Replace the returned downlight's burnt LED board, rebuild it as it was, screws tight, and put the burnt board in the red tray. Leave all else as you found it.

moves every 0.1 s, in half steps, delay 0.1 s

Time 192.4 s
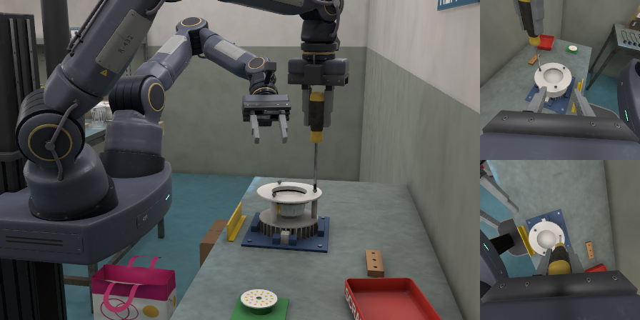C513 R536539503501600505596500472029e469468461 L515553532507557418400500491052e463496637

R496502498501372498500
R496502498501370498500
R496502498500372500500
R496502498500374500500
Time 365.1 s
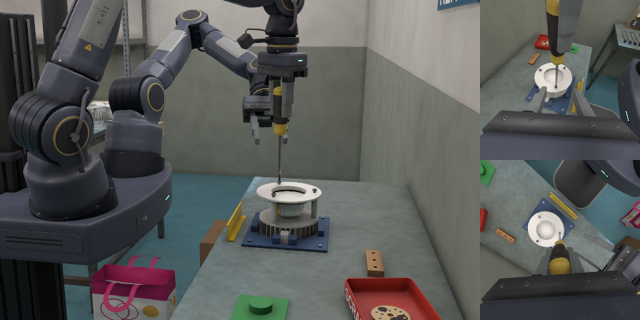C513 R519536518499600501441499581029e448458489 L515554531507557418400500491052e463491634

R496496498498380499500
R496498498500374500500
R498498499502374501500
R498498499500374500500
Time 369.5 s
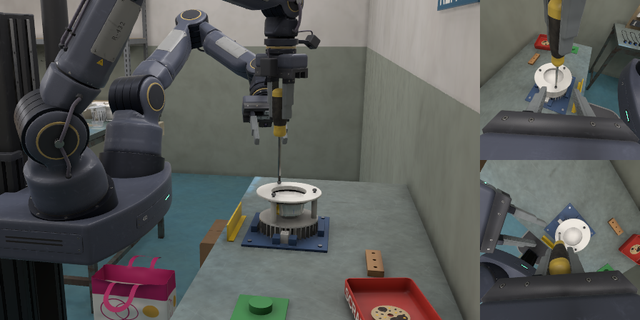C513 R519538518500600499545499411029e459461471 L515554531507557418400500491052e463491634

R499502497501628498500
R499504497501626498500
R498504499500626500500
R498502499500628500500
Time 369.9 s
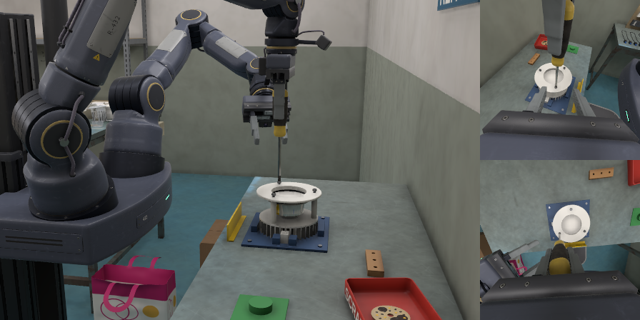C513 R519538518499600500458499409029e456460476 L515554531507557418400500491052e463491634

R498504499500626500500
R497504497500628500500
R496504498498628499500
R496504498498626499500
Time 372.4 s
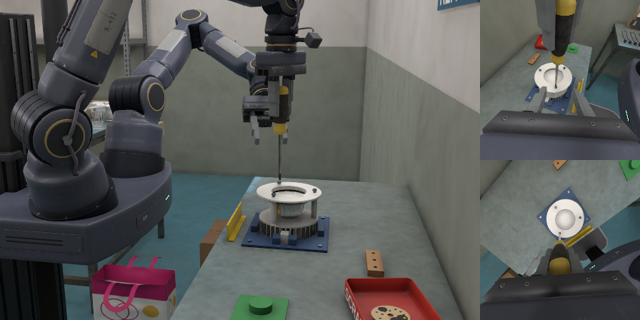C513 R519536518500600499438499422029e454459477 L515554532507557418400500491052e463491634

R496498498500374500500
R498498499500374500500
R499498497498376499500
R498498499498376499500
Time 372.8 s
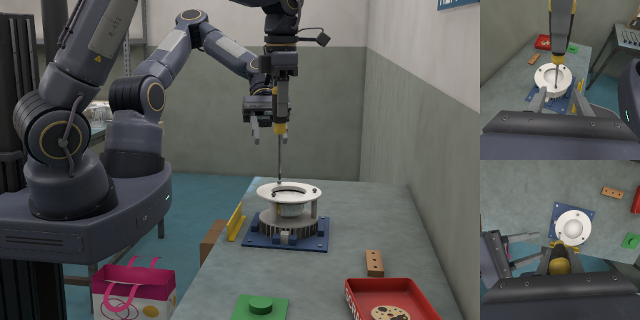C513 R519536518500600500523500403029e458460472 L515554531507557418400500491052e463491634

R496498498500374500500
R496498498500376500500
R499498497500374500500
R498500499498378499500
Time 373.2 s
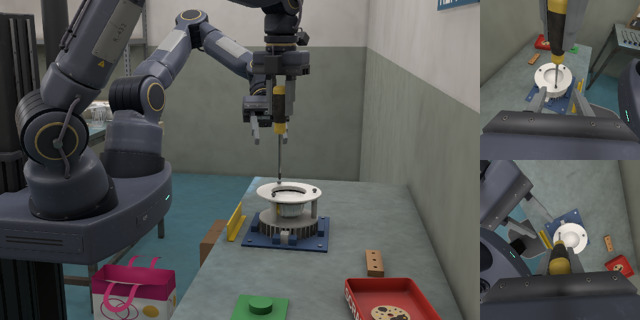C513 R519536518501600500591499458029e461462466 L515554531507557418400500491052e463491634

R498500499498374499500
R496498498500376500500
R496498498500374500500
R498498499500374500500
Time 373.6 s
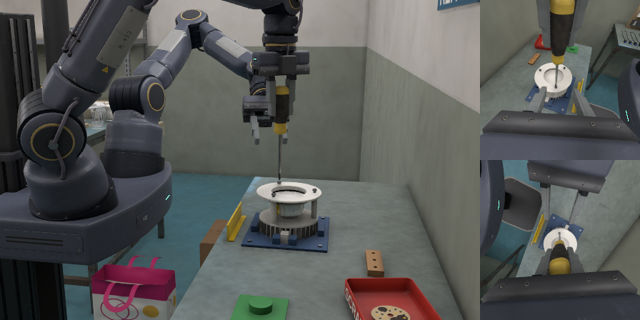C513 R519536518501600500590499543029e465465462 L515554532507557418400500491052e463491634

R498498499500376500500
R498498499500376500500
R496498498500372500500
R496498498500374500500
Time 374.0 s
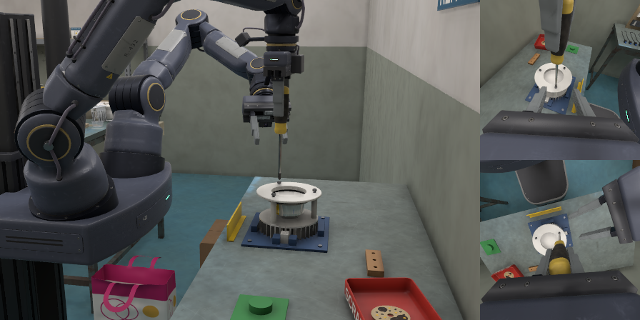C513 R519536518500600501522499598029e469469458 L515554532507557418400500491052e463491634

R496500498501384498500
R496506498501426498500
R496512498500478500500
R498510499500544500500
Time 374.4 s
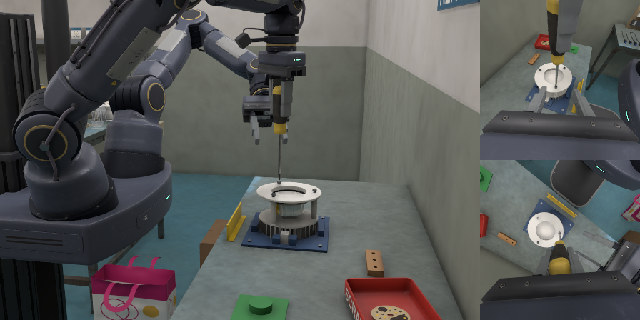C513 R519537518500600501448499585029e472472454 L515554531507557418400500491052e463491634

R498504499500594500500
R498502499502622501500
R498502499502628501500
R498502499500628500500
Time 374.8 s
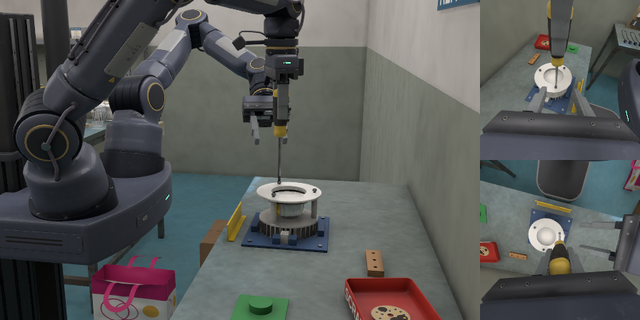C513 R519538518500600501498499600029e470470457 L515554531507557418400500491052e463491634

R498502499500628500500
R496502498501628498500
R496502498501628498500
R498502499500630500500
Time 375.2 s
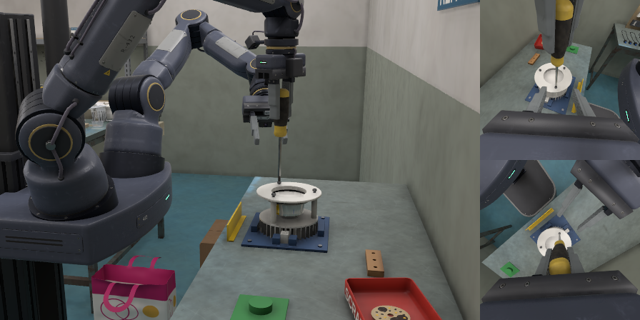C513 R519538518501600500584499555029e464465462 L515554531507557418400500491052e463491634

R499502497502626501500
R499502497503626499500
R496502498501630498500
R498502499500628500500
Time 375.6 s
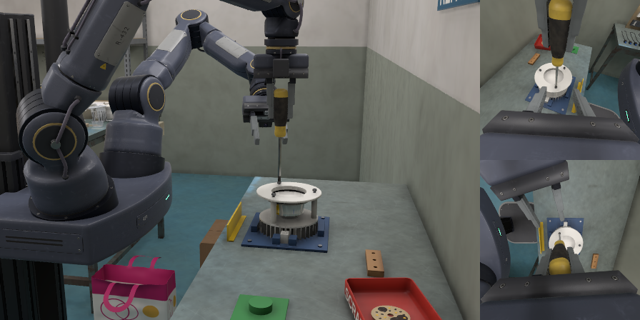C513 R519538518500600500598499480029e462463466 L515554531507557418400500491052e463491634

R498502499500630500500
R498502499501628498500
R496502498501630498500
R496502498501628498500
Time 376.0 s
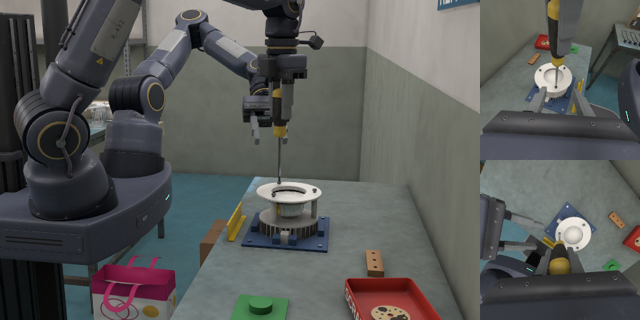C513 R519538518500600499545499411029e459461471 L515554531507557418400500491052e463491634

R498502499501628498500
R498502499500630500500
R499502497500626500500
R497502497501630498500
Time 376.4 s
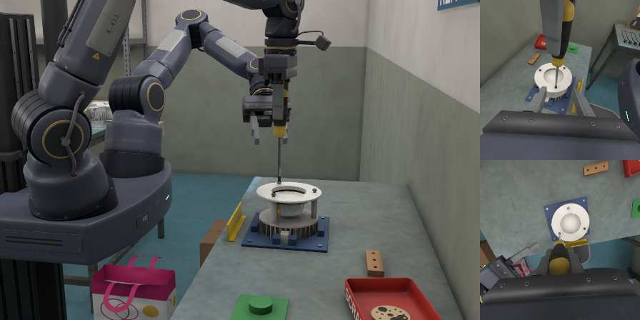C513 R519538518499600499449499414029e455459478 L515554532507557418400500491052e463491634

R496502498501630498500
R498504499500628500500
R498504499500628500500
R498504499500626500500
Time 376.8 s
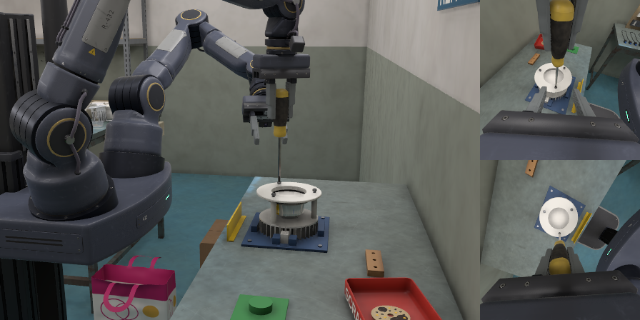C513 R519538518499600500403499477029e452459483 L515554531507557418400500491052e463491634

R496504498500628500500
R496504498500628500500
R496504498500618500500
R496504498500578500500
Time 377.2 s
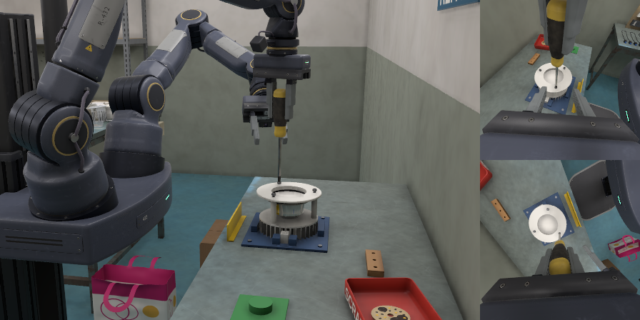C513 R519538518499600501421499561029e449459489 L515554531507557418400500491052e463491634

hold
R496502498500508500500
hold
hold
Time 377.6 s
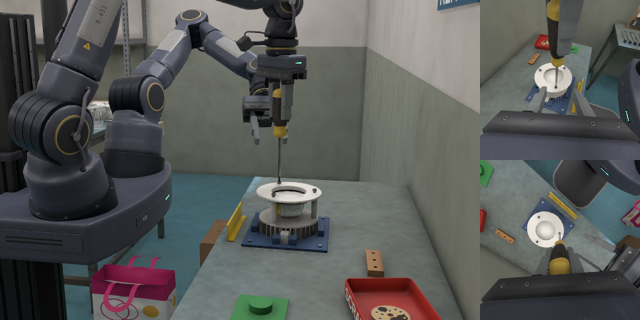C513 R519538518500600501446499584029e447459492 L515554532507557418400500491052e463491634

R498496499
R498488499500492500500
R498488499500452500500
R496492498500406500500
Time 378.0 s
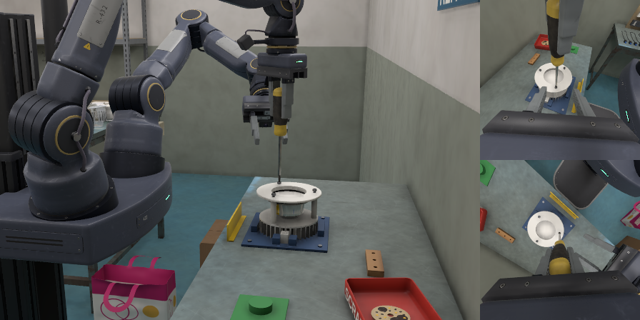C513 R519537518500600501441499581029e447459492 L515554532507557418400500491052e463491634

R497498497500382500500
R497498497500376500500
R498496499500376500500
R498496499500374500500
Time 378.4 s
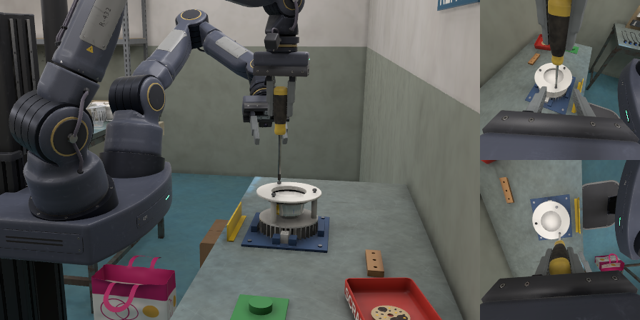C513 R519537518499600500401499510029e450458486 L515554531507557418400500491052e463491634

R498498499500374500500
R497498497500374500500
R497498497500374500500
R497498497500374500500
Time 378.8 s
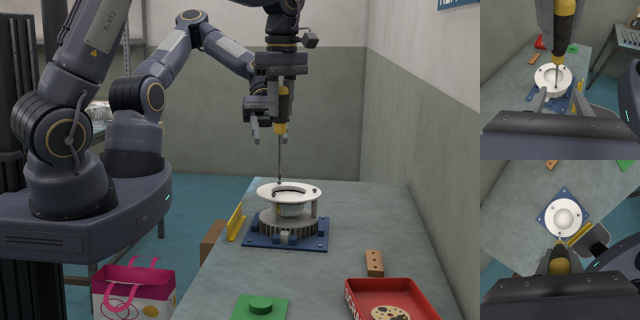C513 R519536518499600499430499428029e453459480 L515554532507557418400500491052e463491634

R498500499500378500500
R498498499500376500500
R498498499500376500500
R496498498500376500500
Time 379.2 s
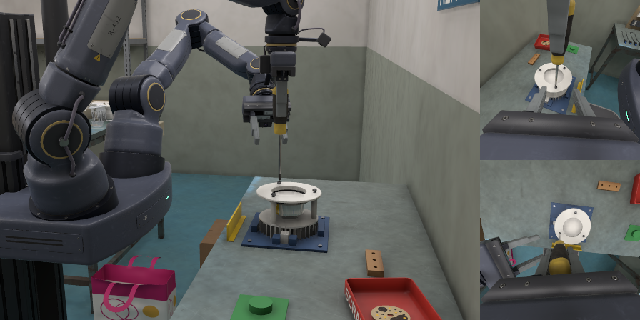C513 R519536518500600499512499401029e457460474 L515554532507557418400500491052e463491634

R496498498500374500500
R499498497500376500500
R499498497498374499500
R498500499498374499500
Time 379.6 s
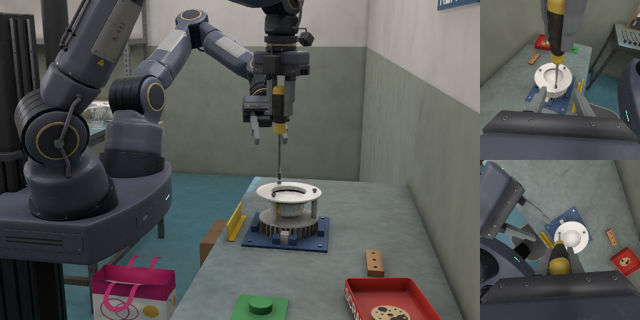C513 R519536518500600499585499447029e460462468 L515554531507557418400500491052e463491634

R496500500500372500500
R496498498500376500500
R496498498500374500500
R498498499500374500500
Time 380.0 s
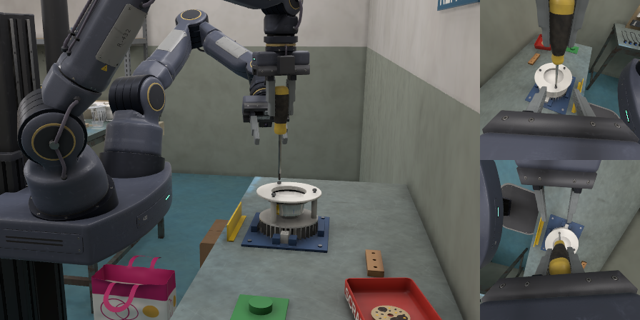C513 R519536518501600500594499534029e463464463 L515554531507557418400500491052e463491634

R498498499500376500500
R498498499500376500500
R496500498500376500500
R496498498500372500500
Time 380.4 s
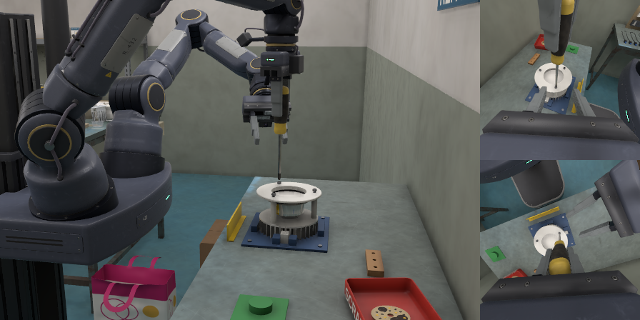C513 R519537518500600501522499598029e468468458 L515554532507557418400500491052e463491634

R496498498500374500500
R498500499500382500500
R498506499500424500500
R499512497501478498500
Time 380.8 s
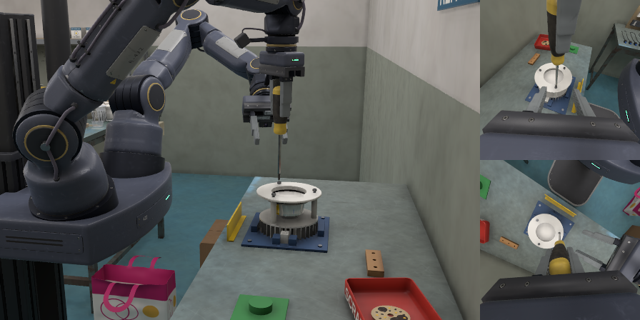C513 R519537518500600500451499587029e471471455 L515554531507557418400500491052e463491634

R496510498501544498500
R496504498502596501500
R498502499502622501500
R498502499502626501500
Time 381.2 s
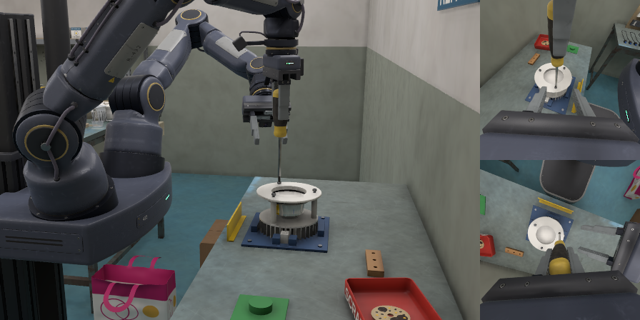C513 R519538518500600501487499599029e471470456 L515554531507557418400500491052e463491634

R498502499500628500500
R497502501500626500500
R498502499502624501500
R498502499503626499500
